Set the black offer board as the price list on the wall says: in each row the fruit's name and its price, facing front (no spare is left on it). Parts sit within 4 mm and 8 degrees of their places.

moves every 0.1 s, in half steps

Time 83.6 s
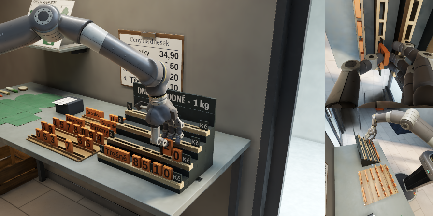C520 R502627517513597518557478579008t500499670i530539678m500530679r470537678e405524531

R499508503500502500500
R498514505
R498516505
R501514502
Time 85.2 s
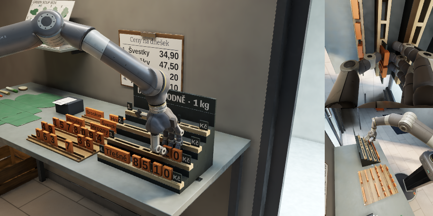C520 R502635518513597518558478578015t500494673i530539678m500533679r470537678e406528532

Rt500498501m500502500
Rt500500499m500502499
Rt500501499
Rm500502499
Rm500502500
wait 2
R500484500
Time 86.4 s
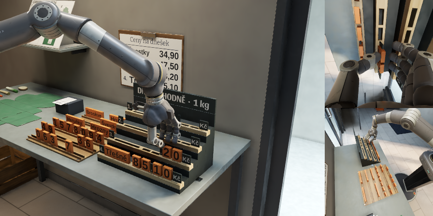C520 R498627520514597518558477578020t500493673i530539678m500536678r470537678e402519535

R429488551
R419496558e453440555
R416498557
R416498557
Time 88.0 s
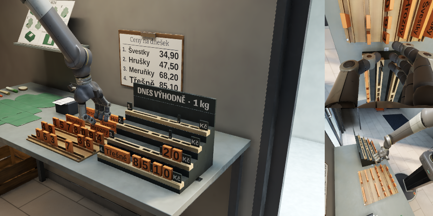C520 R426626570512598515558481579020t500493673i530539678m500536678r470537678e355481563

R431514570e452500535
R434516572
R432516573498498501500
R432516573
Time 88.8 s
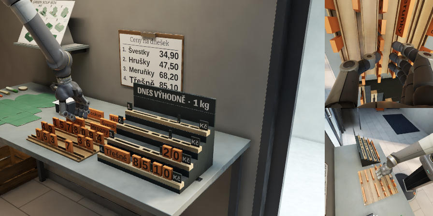C520 R398635600510599514558483580020t500493673i530539678m500536678r470537678e338485578

R492534510e516518515
R500518500e515510504
Re508502498
hold
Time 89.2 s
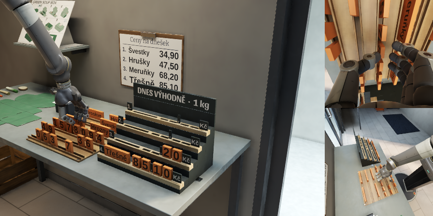C520 R397640601510598514558483580020t500493673i530539678m500536678r470537678e340487580

R500500500
R500502500
R500512500
R499522498
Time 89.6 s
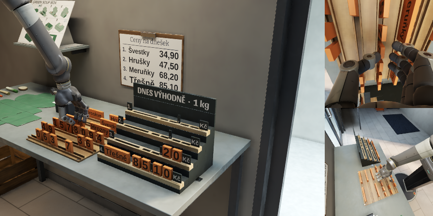C520 R397641601510598514558483580020t500493673i530539678m500536678r470537678e341488580

R500528500
R502528499
R500524500
R500516500
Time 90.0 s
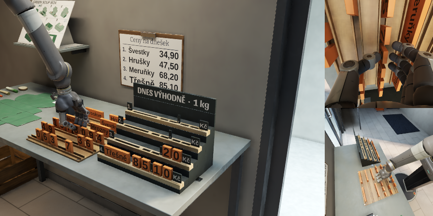C520 R397647601510599514558483580020t500493673i530539678m500536678r470537678e345491581

R500508500
hold
hold
Rt500507496m500498500
hold
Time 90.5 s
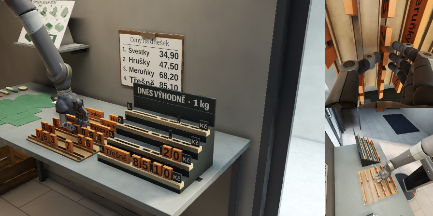C520 R397648601510598514558483580019t500494673i530539678m500536678r470537678e346492581

Rm500498501
Rm500498500
Rt500502499m500498500
Rm500497500
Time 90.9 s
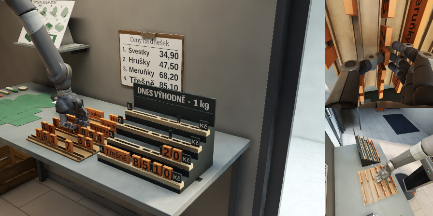C520 R397648601510598514558483580011t500499669i530539678m500534678r470537678e346492581

hold
Rm500497500
Rm500497500
Rt500500501
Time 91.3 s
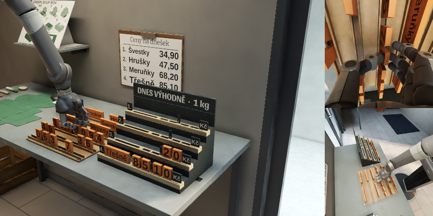C520 R397648601510598514558483580009t500500669i530539678m500532679r470537678e346492581

Rt500501501
hold
R500498500
R500486500t500501499
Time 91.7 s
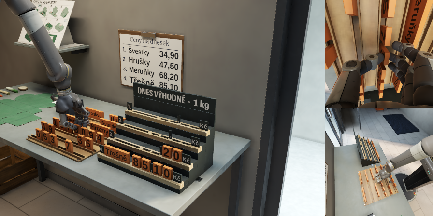C520 R397648601510598514558483580009t500500671i530539678m500532679r470537678e346492581

R500468500
R499444498
R503426497
R515424489
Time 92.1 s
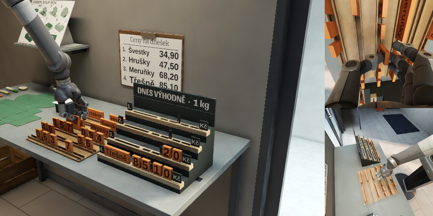C520 R397634600510598515558482580009t500500670i530539678m500532679r470537678e339485577

R529432478
R549444462500500500500e496478473
R563454451
R572464442
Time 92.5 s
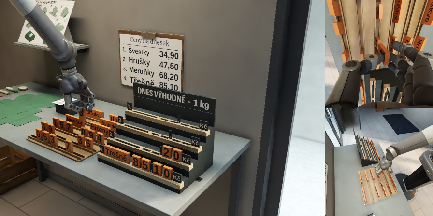C520 R408622591510598515558482580009t500500670i530539678m500532679r470537678e338479571

R575472439
R577478438502500499500
R577480438e544506482
R577484438
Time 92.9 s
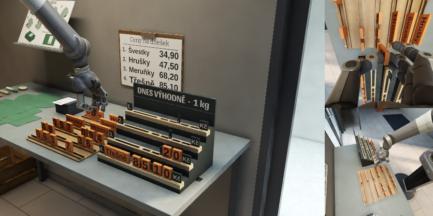C520 R423618579510598516557481580008t500500670i530539678m500532679r470537678e348479565

R576488441499502498500
R577490438501502497500
R578492435501500497500
R578496435
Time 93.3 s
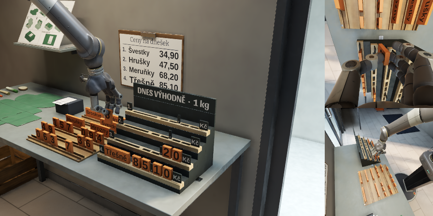C520 R441615565511598516558480579008t500500670i530539678m500532679r470537678e359482561

R577500438e558528482
R577500438501500497500e558530482
R577500438e557532476
R578500435e557534471
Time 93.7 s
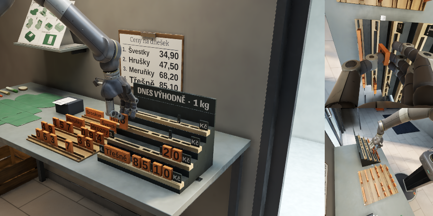C520 R460616550512598516557480579008t500500670i530539678m500532679r470537678e372489556

R578500435502502499500e558536469
R577500438e557538465
R577502438501500497500e556542463
R577508438e555548461
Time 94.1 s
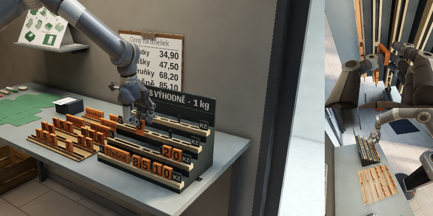C520 R478616535512598517558479579008t500500670i530539678m500532679r470537678e385498549

R574516441501500497500e554552460
R560530453e548552465
R541542465501500497500e538548473
R521544484e525536486
